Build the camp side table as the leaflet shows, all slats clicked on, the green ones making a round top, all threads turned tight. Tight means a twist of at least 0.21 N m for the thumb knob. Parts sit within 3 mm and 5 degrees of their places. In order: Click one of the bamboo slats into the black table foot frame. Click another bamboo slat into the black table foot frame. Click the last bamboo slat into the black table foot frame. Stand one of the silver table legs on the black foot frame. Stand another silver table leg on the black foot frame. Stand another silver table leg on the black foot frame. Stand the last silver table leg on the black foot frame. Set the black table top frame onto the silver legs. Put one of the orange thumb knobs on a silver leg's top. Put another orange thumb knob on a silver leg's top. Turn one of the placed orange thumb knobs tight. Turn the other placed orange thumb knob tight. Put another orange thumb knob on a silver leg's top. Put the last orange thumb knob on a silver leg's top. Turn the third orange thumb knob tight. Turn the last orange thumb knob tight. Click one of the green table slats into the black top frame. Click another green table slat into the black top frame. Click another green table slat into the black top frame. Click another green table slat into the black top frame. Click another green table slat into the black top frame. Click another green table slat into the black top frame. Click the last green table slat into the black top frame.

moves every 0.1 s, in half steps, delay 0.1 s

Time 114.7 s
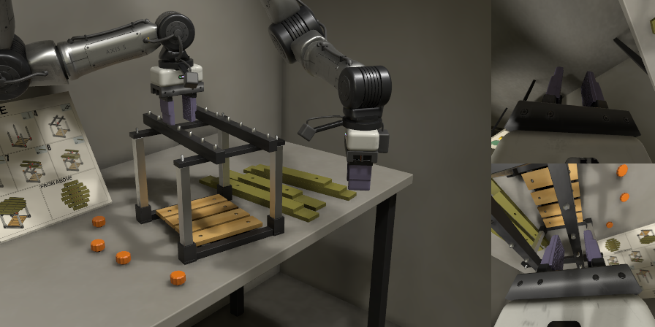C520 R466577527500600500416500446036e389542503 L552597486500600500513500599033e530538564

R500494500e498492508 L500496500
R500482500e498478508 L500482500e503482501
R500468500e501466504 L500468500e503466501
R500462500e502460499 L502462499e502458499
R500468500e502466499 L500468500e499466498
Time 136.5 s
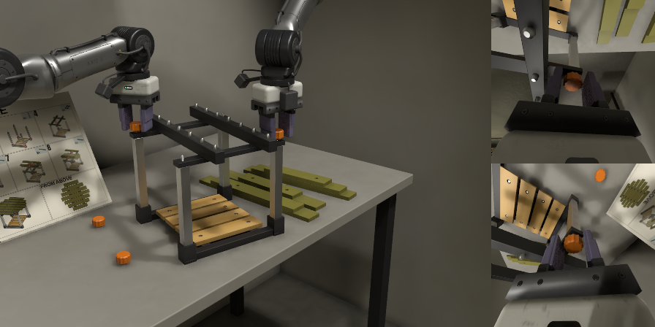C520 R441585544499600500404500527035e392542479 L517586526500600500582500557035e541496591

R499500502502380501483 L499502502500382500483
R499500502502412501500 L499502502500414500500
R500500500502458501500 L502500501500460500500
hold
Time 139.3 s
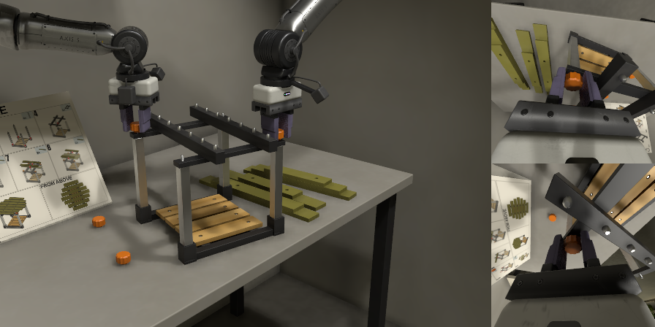C520 R441586543500600500595500468027e363520529 L517586526499600500419500442027e562489572

R499500502499622502500e513446560 L500500500498618499500
R499500502499622502500 L501500498500620500500
R500500500500620500500e521444553 L501500498500618500500
R500500500500586500500 L501500498500586500500
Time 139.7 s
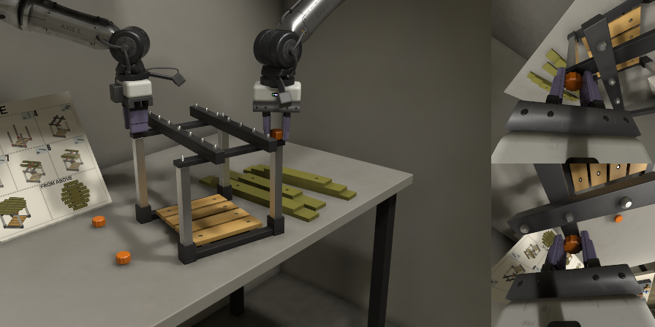C520 R441586543500600500537500407027e365509542 L517586526499600500402499522027e565488568

R500498500500540500500 L500500500500540500500
R500498500500510500500
hold
hold
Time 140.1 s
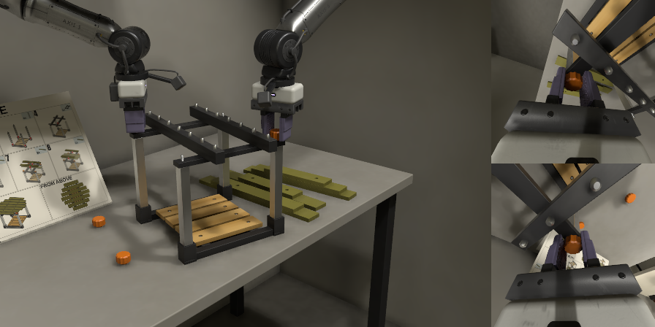C520 R441586543500600500509500400027e367504547 L517586526499600500412499548027e566487566

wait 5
R502496501500500500510 L500500500498502499510
R502496501500500500508 L500500500498502499508
L500500500500500500500
L501500498
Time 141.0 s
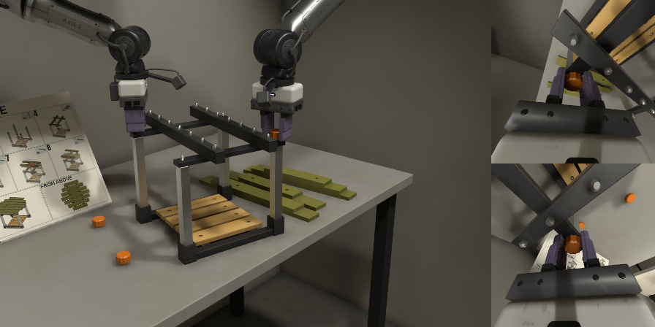C520 R441585543500600500509500400027e368503547 L517586526500600500412500548027e566487566

R500500500
hold
R498502499500486500500 L500500500500486500500
R501500498500442500500e486530473 L500500500500444500500
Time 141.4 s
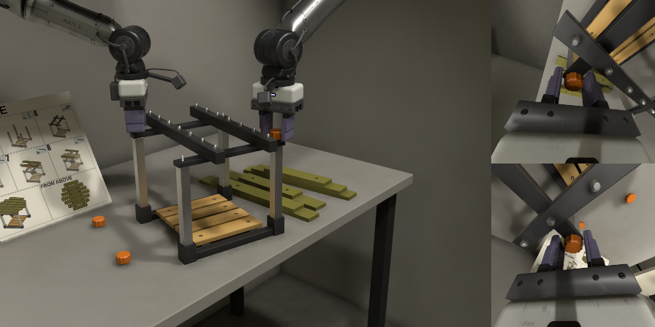C520 R441585543500600500510500400035e368503547 L517586526499600500412500547035e566487566

R501500498500402500500 L500500500500404500500
R500500497500382500500e479558444 L500500500500384500500
R500500500502378501500 L499500502500382500500
R500500500502378501500e489558434 L499500502500382500500
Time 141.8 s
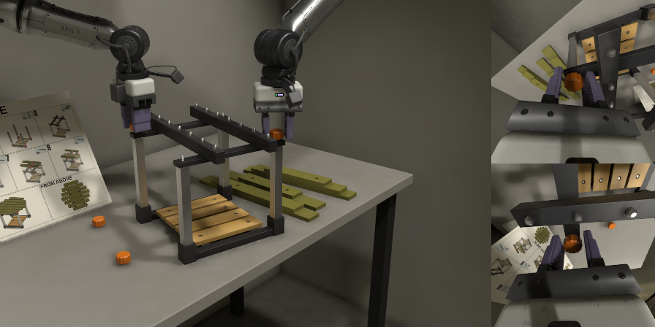C520 R441585543500600500562500421035e364511540 L517586526499600500400499494035e564488569

R500500500500378500500 L500500500500380500500
R500502497500378500500 L501500498500380500500
R500502500502378501500e507552431 L500500500500382500500
R503500500502380501500 L500500500500382500500
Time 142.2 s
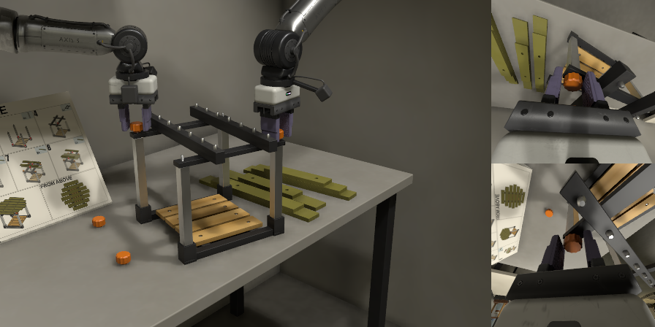C520 R441585543500600499600500507035e363522527 L517586526499600500447499415035e562489572

R501500498502378501500 L500500500500382500500
R502500501503380500500e524542427 L500500500500382500500
R502502501502380501500 L500500500500382500500
R501502498500380500500 L500500500500380500500
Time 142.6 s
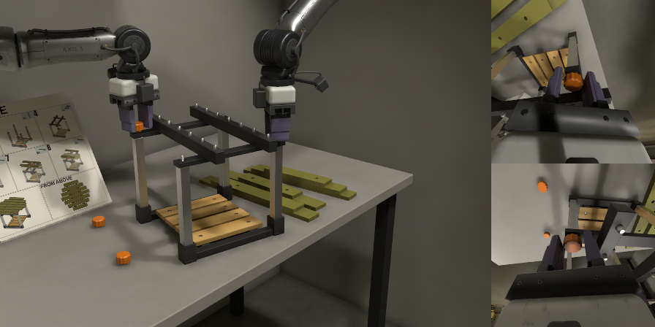C520 R441585543500600500568500573035e366532512 L517586526500600499517500401035e558490577

R502500501500378500500e539534426 L500500500502380501500
R500500503502378501500 L500500500502382501500
R502500501502378501500 L501500498500382500500
R502500501502380501500 L499500502500382500500
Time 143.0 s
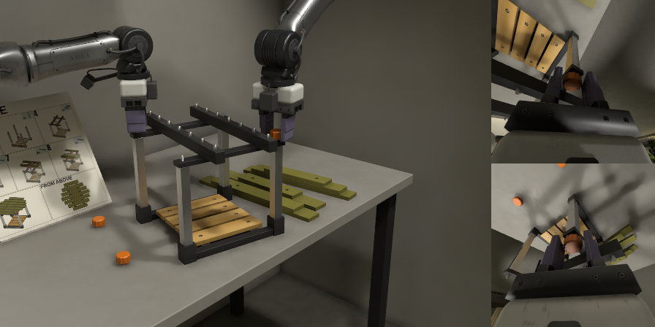C520 R441585543499600499478500598035e374539497 L517586526499600500590500456035e554492581

R499500502502380501500e560516430 L497500500500382500500
R498500499502378501500 L500500500500382500500
R501500498501378498500 L501500498500382500500e444520540
R502498501503380500500 L500500500500380500500
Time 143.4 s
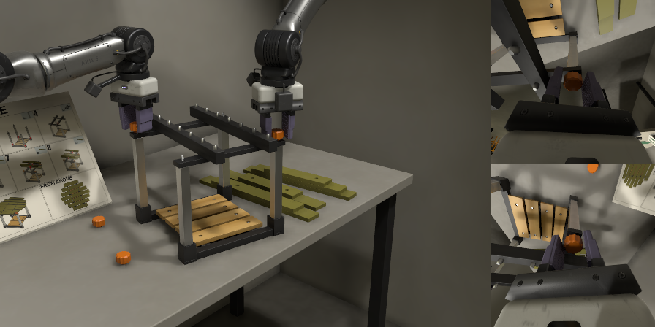C520 R441585543499600499417500556035e386542483 L517586526499600500596501528035e547494588

R499500502502380501500 L499500502501380498500
R500500500500378500500 L500500500500382500500
R500500500500392500483 L500500500500396500483
R500498500502436501500 L499500502500438500500
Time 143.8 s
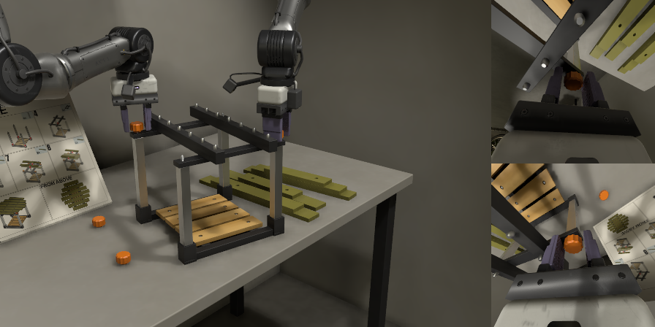C520 R441585543500600500407500464035e401541472 L517586526499600500534501594035e532500596

R499500502502478501500 L500500500501478498500
hold
R500500500 L500500500500500500500
hold
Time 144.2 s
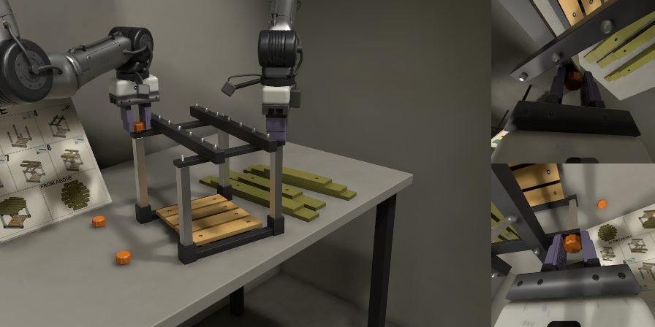C520 R441585544500600500415500448027e407540469 L517586526500600500516500599027e525502598

R500500500500514500500 L498502499500514500500
R502500501500556500500 L498502499500556500500
R502500501500598500500e440512536 L498502499499596502500
R502500501500620500500 L500502500499618502500
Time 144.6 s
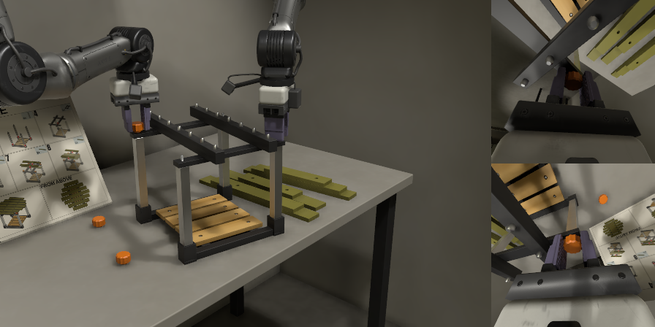C520 R441585544499600500404500471027e404541471 L517586526500600500539500592027e528501597

R501500498500622500500 L500502500499620502500
R500500500500622500500 L500502500500620500500
R500500500498622499500 L500502500500618500500
R500500500498622499500e438490563 L500502500500618500500
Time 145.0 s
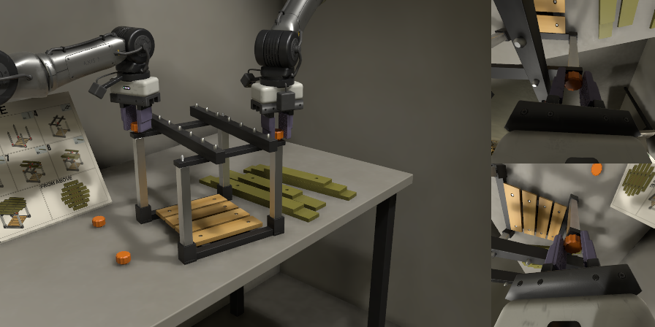C520 R442585543500600500415499553027e388542482 L517586526500600500595500532027e544496589

R500500500500622500500 L502500501500620500500
R501500498500620500500 L502502501500620500500
R500500500500620500500 L502502501500618500500
R498500499500622500500e456474570 L500502500500618500500
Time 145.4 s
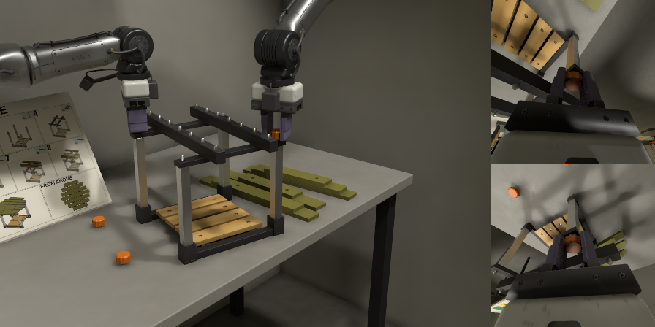C520 R442585543500600500475500597027e376539495 L517586526500600500591500459027e553492582

R498500499500622500500 L500502500500620500500
R500500500500620500500 L500500500501618498500
R500500500500622500500e472462573 L500500500501620498500
R500500500500622500500 L503502500500620500500
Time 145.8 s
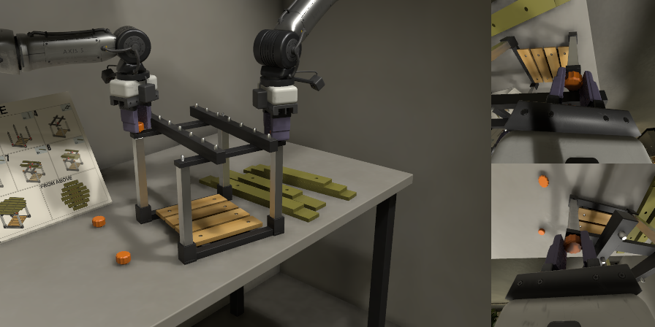C520 R441586543500600500557500582027e367533510 L517586526500600500531500405027e558490577

R500500500500622500500e483456569 L503502500500620500500
R499500502500622500500 L500500500500618500500
R500500500500620500500e494452567 L500500500500618500500
R500500500500622500500 L501500498500618500500
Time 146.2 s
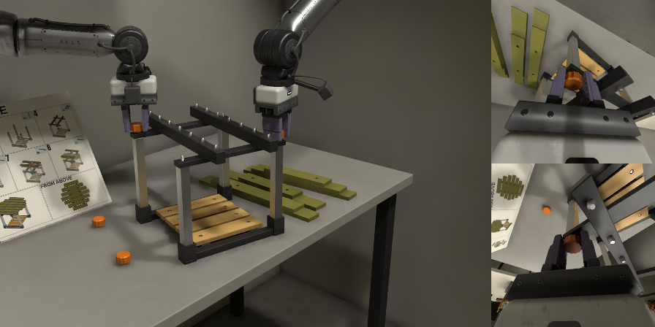C520 R441586543500600500600500499027e363524524 L517586526499600500441500419027e561489573

R500500500499622502500e505448563 L501502498500618500500
R499500502497622500500 L500502500498620499500
R499500502498620499500e514446555 L500502500498620499500
R499500502500618500500 L500500500500616500500
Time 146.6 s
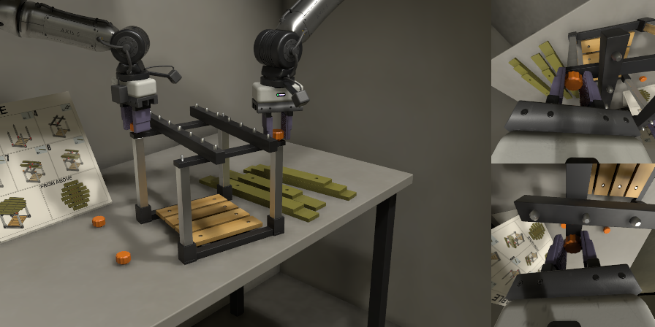C520 R441586543500600500565500424027e364513538 L517586526499600500400499490027e564488569

R500500500500606500500e518460538 L501500498501604498500
R500500500500566500500 L501500498500564500500
R500500500500526500500 L500500500500526500500
hold
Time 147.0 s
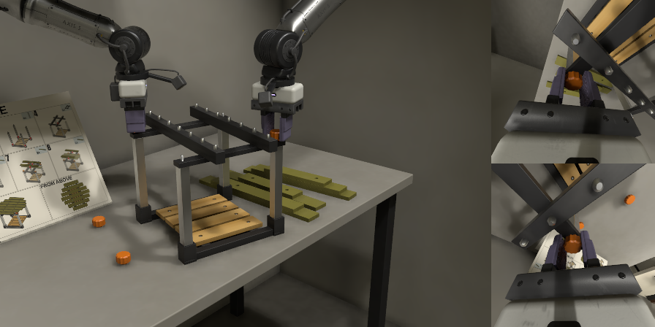C520 R441586543500600500510500400027e367505546 L517586526499600500412499547027e566487566

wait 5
R500502500500500500510 L501500498500500500510
R500502500500500500508 L501500498500500500508
hold
hold
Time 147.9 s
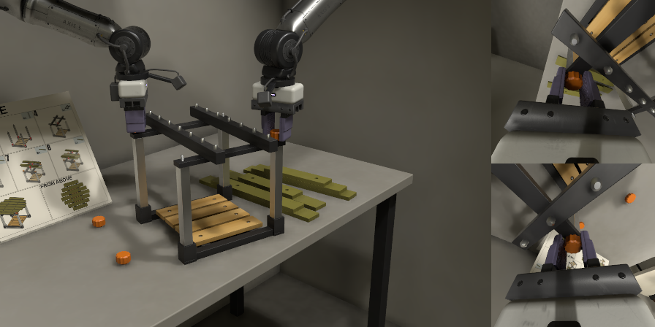C520 R441586543500600500509500400027e367505546 L517586526499600500412499548030e566487566

hold
R500500500
R500498500500488500500e495510491 L499500502500488500500
R500500500500448500500 L499500502500448500500
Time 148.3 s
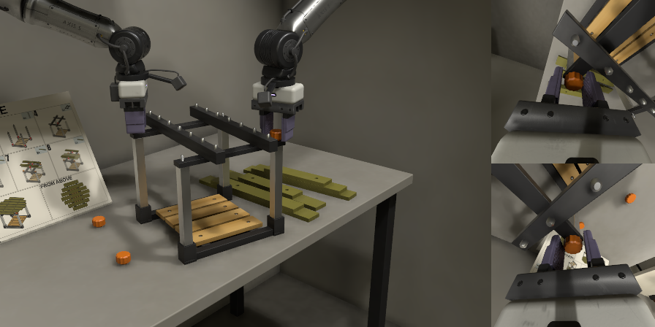C520 R441586543500600500510500400035e367505546 L517586526499600500412500548035e566487566

R500500497500406500500e481548454 L500500500500408500500
R500500497500382500500 L498502499500386500500
R501500498500378500500e485558439 L500500500500382500500
R500502500502378501500 L500500500500382500500
